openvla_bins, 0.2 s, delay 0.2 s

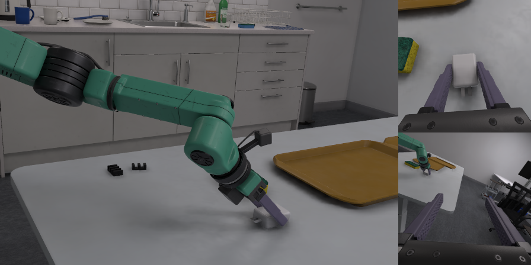R -271 94 216, 84 -4 53, 53 -2 -85, 80. L 141 156 885, 55 61 57, 51 29 -81, 44. Camera 426, 6 -95 -30

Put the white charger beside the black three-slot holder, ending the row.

128 128 128 128 128 128 255 123 113 126 129 117 124 109
